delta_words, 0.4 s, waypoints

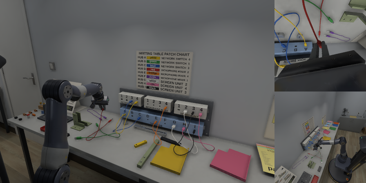R -253 466 1098, 5 84 54, -100 1 8, 12. Base. Camera 640, 0 29 96, 100 1 0

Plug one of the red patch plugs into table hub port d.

R left 49 up 106 near 82 cw 3 close 12 B500500500
